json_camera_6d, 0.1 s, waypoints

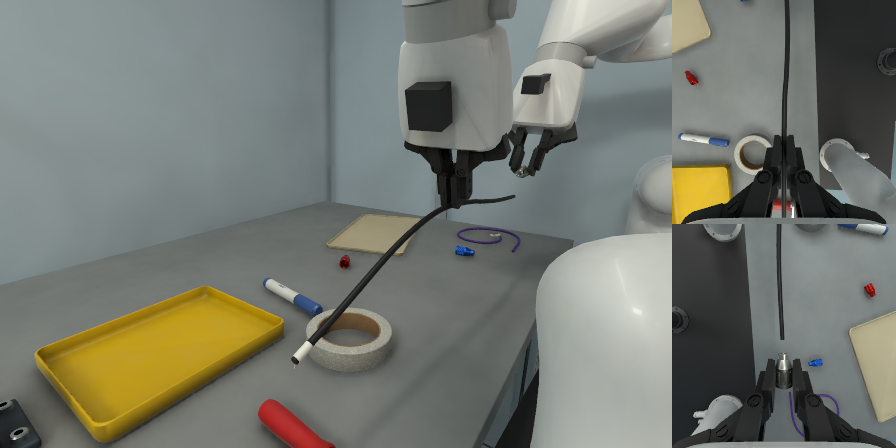R 316 -109 608, -30 95 2, -75 -25 61, 18. L 130 -46 402, 21 81 54, 76 22 -62, 5. Camera 1115, 0 -96 -26
{"right": {"position": [0.316, -0.109, 0.608], "rotation": [-0.587, -0.166, -0.793, -0.753, -0.250, 0.609], "gripper": 0.018}, "left": {"position": [0.130, -0.046, 0.402], "rotation": [0.619, -0.539, 0.571, 0.758, 0.218, -0.615], "gripper": 0.005}}

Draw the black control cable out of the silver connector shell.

{"right": {"position": [0.316, -0.108, 0.609], "rotation": [-0.575, -0.163, -0.802, -0.761, -0.253, 0.598], "gripper": 0.000}, "left": {"position": [0.119, -0.042, 0.388], "rotation": [0.620, -0.533, 0.576, 0.758, 0.216, -0.615], "gripper": 0.000}}
